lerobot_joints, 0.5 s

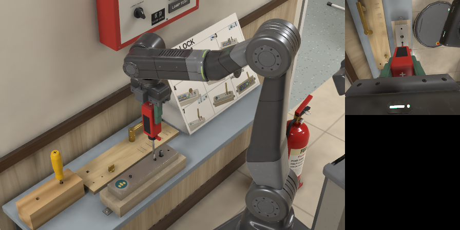R joints -29 14 90 -1 77 108, 438 124 254, 0 -2 -100, -98 -19 1, 41. Torso joints 380. Base. Camera -529 785 1204, 62 -47 -63, -60 -80 1
{"j1.pos": -28.5, "j2.pos": 13.7, "j3.pos": 89.7, "j4.pos": -1.3, "j5.pos": 77.3, "j6.pos": 108.0, "grip.pos": 37, "t1.pos": 380.0, "forward.pos": 0.0, "left.pos": 0.0, "turn_left.pos": 0.0}

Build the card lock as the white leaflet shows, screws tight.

{"j1.pos": -38.5, "j2.pos": 15.4, "j3.pos": 85.3, "j4.pos": 0.1, "j5.pos": 79.2, "j6.pos": 117.5, "grip.pos": 29, "t1.pos": 381.4, "forward.pos": -0.2, "left.pos": -0.1, "turn_left.pos": 0.0}
